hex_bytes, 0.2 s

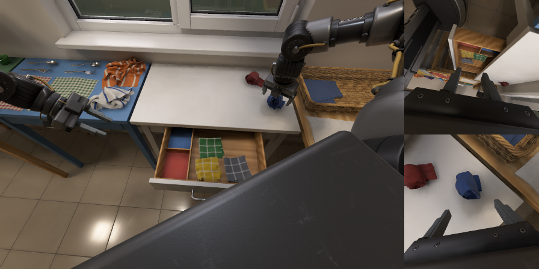R 322 512 523, 24 93 29, 78 0 -63, 100. L -325 446 318, 70 71 -4, 6 0 100, 46. Base. Head -26 57. Camera 1405, 0 84 54, 100 0 0

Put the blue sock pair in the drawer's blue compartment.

8217FA83480D816805184800800800800800800944800800800800800
